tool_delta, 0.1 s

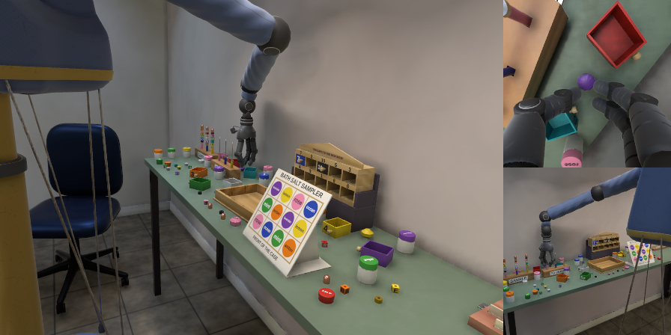R -14 397 1590, 0 100 0, 57 0 82, 18, tips 0 -21 177, 15 19 178, -15 19 178. Base. Camera 442, 1 26 97, 100 -4 0

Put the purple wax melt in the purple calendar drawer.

R503499503500500500501t500500500i500500500m500500500
